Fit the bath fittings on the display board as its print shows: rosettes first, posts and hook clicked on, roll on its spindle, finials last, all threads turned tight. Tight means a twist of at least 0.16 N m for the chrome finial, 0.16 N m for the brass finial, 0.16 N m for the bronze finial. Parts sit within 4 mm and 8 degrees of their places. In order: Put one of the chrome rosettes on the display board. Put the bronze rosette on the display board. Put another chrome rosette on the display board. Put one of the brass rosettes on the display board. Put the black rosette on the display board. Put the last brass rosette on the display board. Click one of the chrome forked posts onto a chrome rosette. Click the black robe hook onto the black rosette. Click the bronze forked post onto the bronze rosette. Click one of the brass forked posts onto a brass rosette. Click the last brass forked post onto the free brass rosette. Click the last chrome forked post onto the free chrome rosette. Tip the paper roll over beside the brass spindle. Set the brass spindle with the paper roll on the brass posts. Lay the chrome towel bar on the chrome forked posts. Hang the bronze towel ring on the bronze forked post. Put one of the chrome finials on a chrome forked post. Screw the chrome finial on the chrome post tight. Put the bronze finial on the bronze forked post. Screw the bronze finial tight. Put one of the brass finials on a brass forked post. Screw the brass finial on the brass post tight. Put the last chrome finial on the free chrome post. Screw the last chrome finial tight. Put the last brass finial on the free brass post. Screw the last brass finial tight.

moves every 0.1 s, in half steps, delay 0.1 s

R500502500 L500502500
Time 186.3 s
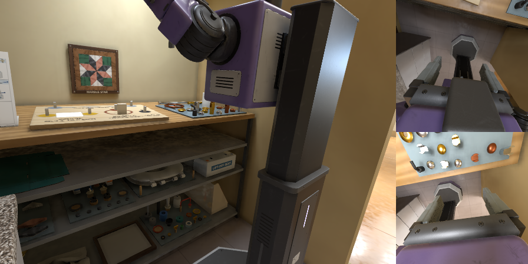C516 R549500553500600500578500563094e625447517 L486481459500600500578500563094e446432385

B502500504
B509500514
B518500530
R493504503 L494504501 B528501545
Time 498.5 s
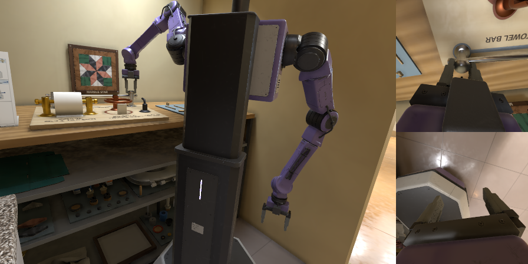C516 R605672457500600500590500456094e629537452 L404537559500600500402500479037e468433536

L500506500500644500500
L500506500500646500500
L500506500500646500500
L500506500502646498500
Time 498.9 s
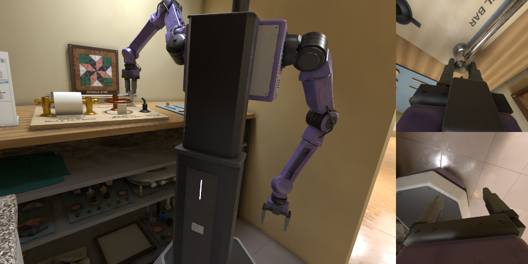C516 R605672457500600500590500456094e629537452 L404537559500600500416500554037e463429531

L500506500502646498500
L500506500500646498500e470488471
L500506498500646500500e482494483
L500506498500646500500e495498495
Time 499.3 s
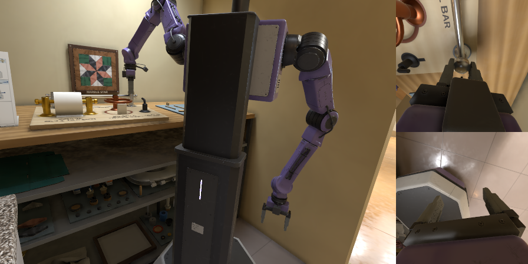C516 R605672457500600500590500456094e629537452 L404537559500600500489500599037e456426525

L500506498500644500500e500500500
L500506498500644500500e498500498
L500506498500644500500e498500500
L500506498502646500500e496500497
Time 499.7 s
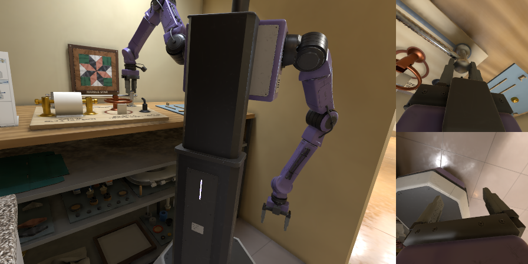C516 R605672457500600500590500456094e629537452 L404537559500600500562500579037e456426525

L500504498500646500500e498500498
L500504498500646500500e498500500
L500504498500646500500e496500497
L500504498500646500500e498500500
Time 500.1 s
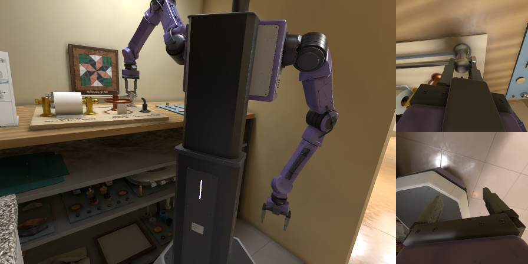C516 R605672457500600500590500456094e629537452 L404537559500600500599500511037e456426524

L500504498500644500500e502502502
L500504498500644500500e498502500
L500504498500644500500e498500500
L498504498500644500500e500500502
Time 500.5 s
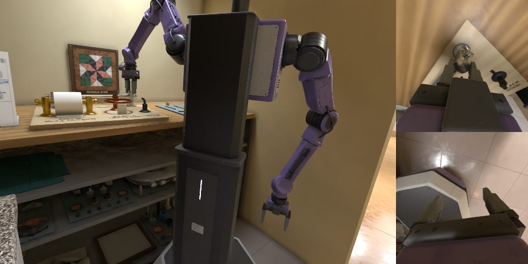C516 R605672457500600500590500456094e629537452 L404537559500600500584500446037e456426524

L498504498500644500500e500500502
L498504498500644500500e498500500
L498504498500644500500e488498488
L498504498500644500500
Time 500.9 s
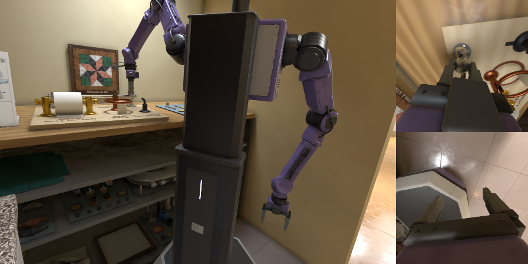C516 R605672457500600500590500456094e629537452 L404537559500600500511500401037e455426524

L498504498500638500500
L500502498500602500500
L500500498500552500510
L500500498500478500504e511500508
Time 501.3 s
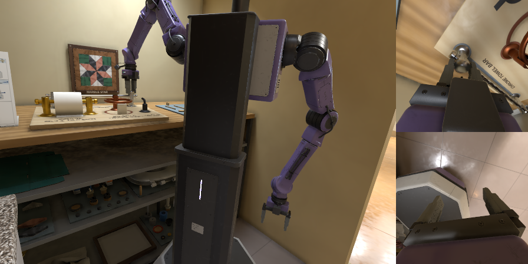C516 R605672457500600500590500456094e629537452 L404537559500600500452500412042e450425519

L500500500500418500500
L500500500500378500500
L500502500500362500500e546512545
L500502500500356500500
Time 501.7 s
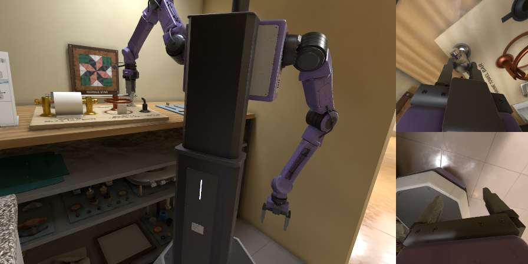C516 R605672457500600500590500456094e629537452 L404537559500600500492500400041e453425522

L500502500500354500500
L500502500500354500500
L500502500500354500500e541522540
L500502502500354500500
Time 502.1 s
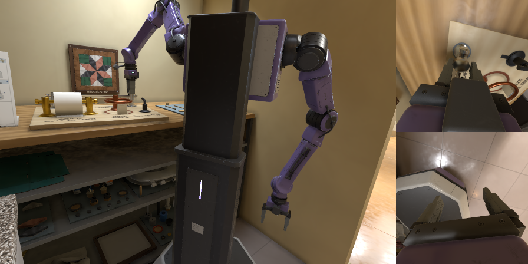C516 R605672457500600500590500456094e629537452 L404537559500600500573500432041e462428530

L500502500498354500500
L500502502498354500500
L500502500500354498500e530524531
L500502500500354498500
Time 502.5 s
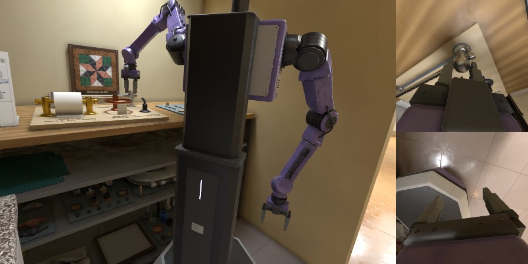C516 R605672457500600500590500456094e629537452 L404537559500600500600500505041e467432536

L500502500500354500500
L500502500500356500500e525524524
L500502500500356500500
L500502500500354500500
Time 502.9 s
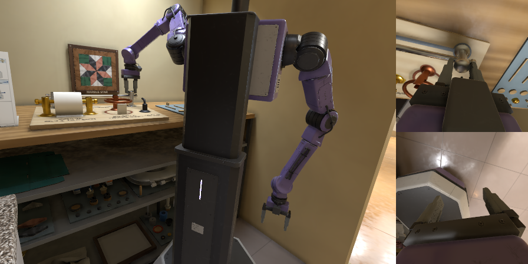C516 R605672457500600500590500456094e629537452 L404537559500600500566500575041e471436540

L500502500500354500500e518522517
L500502500500354500500
L500502500500354498500e516522516
L500502500500354498500
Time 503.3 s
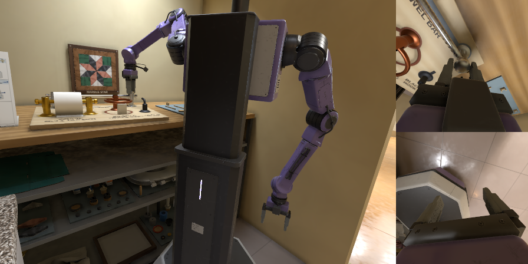C516 R605672457500600500590500456094e629537452 L404537559500600500493500600041e474439542

L500502498500354498500
L500502500498354500500e512516512
L500502498498354500500
L500502500498354500500e512516512
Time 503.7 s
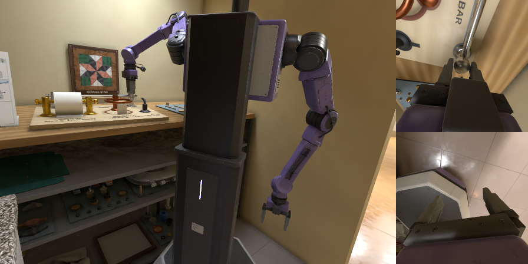C516 R605672457500600500590500456094e629537452 L404537559500600500430500572041e475441544

L500502500500354500500
L500502500500354500500e511514508
L500502500500354500500
L500502500500354500500e509514507
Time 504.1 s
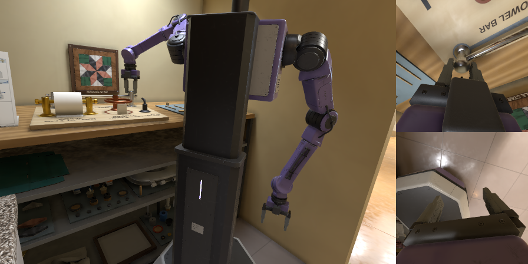C516 R605672457500600500590500456094e629537452 L404537559500600500401500490041e477444545

L500502500498362500500
L500502500500398500500
L500502500500442500500
L500502498500476500500
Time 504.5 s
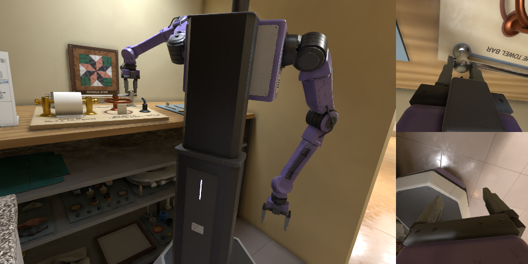C516 R605672457500600500590500456094e629537452 L404537559500600500423500436041e478445546

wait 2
L500502500
hold
L500504500
L500506500
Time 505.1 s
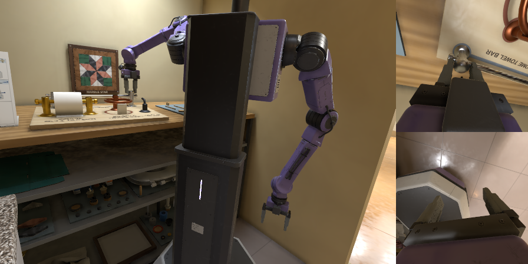C516 R605672457500600500590500456094e629537452 L404537559500600500427500432041e478445546

L500506500500524500460
L500504500500566500500e500500500
L498502500500608500500
L500502500500632500500e498494498
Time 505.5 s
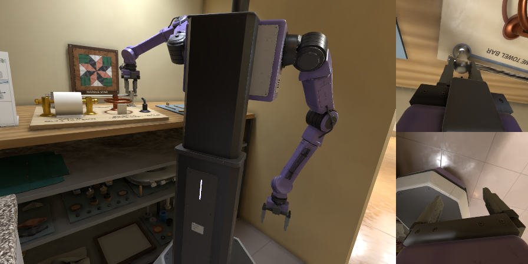C516 R605672457500600500590500456094e629537452 L404537559500600500420500440037e478445546

L500502500502642500500
R500502500 L500502500502646500500e495490493
L500502500502646500500
L500502500502646500500
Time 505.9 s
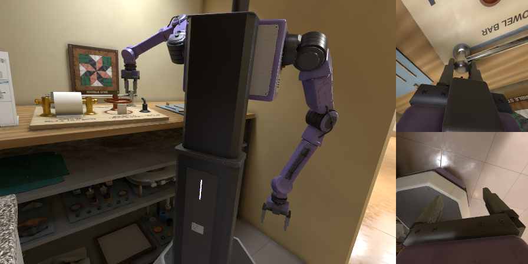C516 R605672457500600500590500456094e629537452 L404537559500600500402500520037e477443545

L500502500502646500500e491486491
L500502500502646500500
L500502500502646500500
L500502498502646500500e490482488
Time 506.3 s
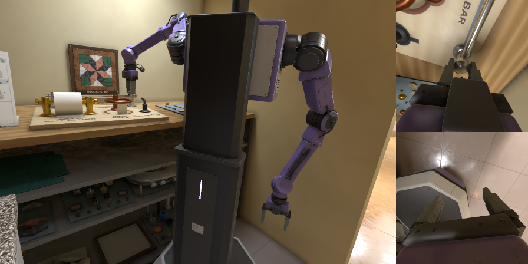C516 R605672457500600500590500456094e629537452 L404537559500600500437500578037e476442544

L500502498502646500500
L500502498502646500500
L500502498502646500500e484480484
L500502498502646500500
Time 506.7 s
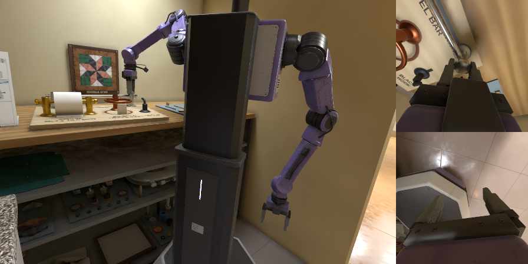C516 R605672458500600500590500456094e629537452 L404537559500600499522501598037e473438541

L500502498502646498500e482480483
L500502498502646498500
L500502498500648498500
L500502498500648498500e473476474
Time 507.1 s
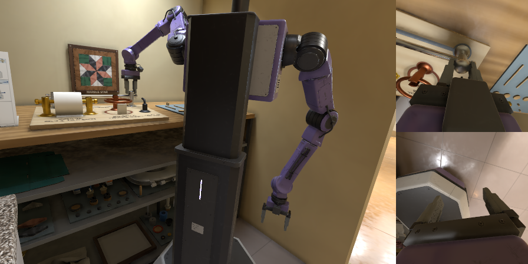C516 R605672458500600500590500456094e629537452 L404537560500600500585500552037e470435539

L500502498500646498500
L500502498500646498500
L500502498500646498500e470476469
L500500498500646498500
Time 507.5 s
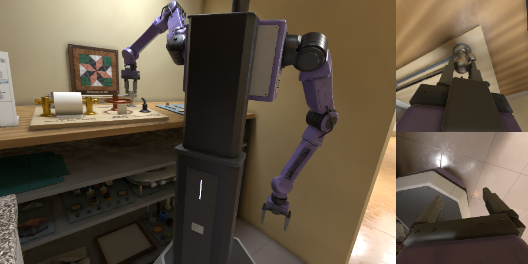C516 R605672457500600500590500456094e629537452 L404537560500600500597500475037e465431534

L500500498500646498500
L500500498500646498500e463478464
L498500498500646498500
L498500498500646500500
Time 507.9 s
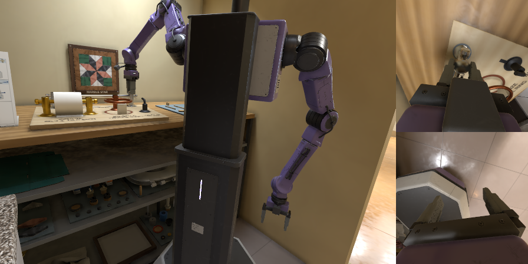C516 R605672458500600500590500456094e629537452 L404537560500600500549500413037e460428529

L498500498500646500500e459484460
L498500498500646500500
L498500498500622500500
L498500498500580500500
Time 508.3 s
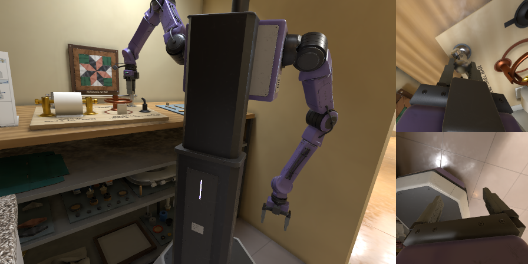C516 R605672458500600500590500456094e629537452 L404537559500600500482500402037e455426524

hold
hold
hold
hold
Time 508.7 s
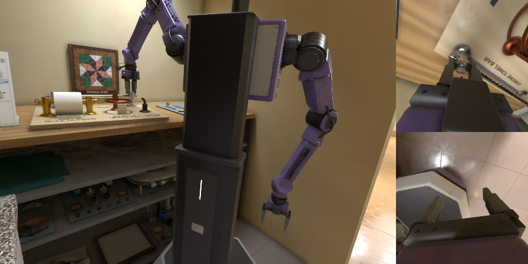C516 R605672458500600500590500456094e629537452 L404537559500600500449500414037e451425520

L500500500
L500500500500492500510
L500500500500454500504
L500500500500412500500e532506529
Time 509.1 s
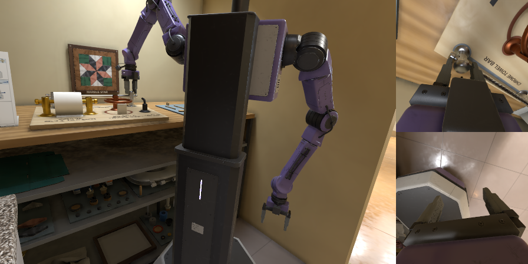C516 R605672458500600500590500456094e629537452 L404537559500600500450500413047e451425520

L500502500500376500500
L502502500500360500500
L502502500500356500500e546516545
L500502500500354500500
